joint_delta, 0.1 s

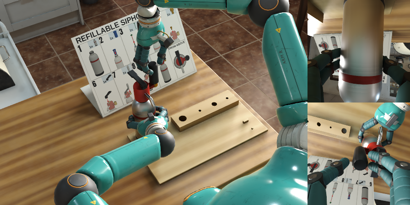R joints 136 64 -119 75 -52 87 120, 529 -277 1143, -1 -1 -100, 5 100 -1, 34, tips 0 -26 145, 12 25 147, -12 25 147. L joints 101 13 -93 87 18 -56 7, 537 -232 959, 74 -50 -44, 56 83 -1, 64, tips 0 45 145, 12 -36 147, -12 -36 146. Torso joints 470. Base. Camera -118 390 1916, 50 -50 -71, -75 -66 -6

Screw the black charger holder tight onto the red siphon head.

R471508550496475520256499t500500501i500500500m500500500 L499501500501499501501485t500462490i500532490m500531491 B500500500
